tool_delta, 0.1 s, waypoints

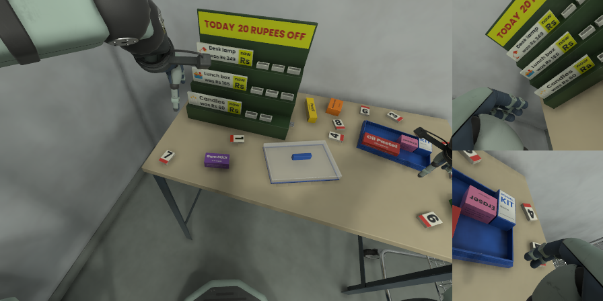R 598 508 328, -2 100 1, 93 1 38, 76, tips 12 -5 105, 20 84 106, 5 84 106, -8 34 55. L -108 288 392, 0 100 0, 4 0 -100, 81, tips 13 10 103, 18 -89 104, 3 -89 105, -11 -90 102. Base. Camera 567, 0 79 62, 100 0 0

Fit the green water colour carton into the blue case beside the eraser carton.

R467505500500500519501t500500500i500500500m500500500r500500499 L499500500500500500500 B500500500
